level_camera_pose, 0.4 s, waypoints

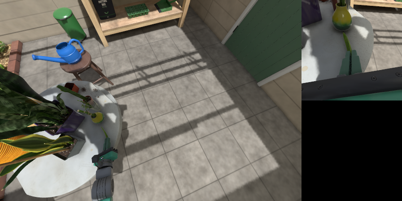R -255 636 -4, -26 49 83, 87 -27 42, 2. Camera 1222, 0 93 36, 100 0 0
R436659249474549583587473542002

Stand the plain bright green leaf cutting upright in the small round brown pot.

R437659248465545582571456555000
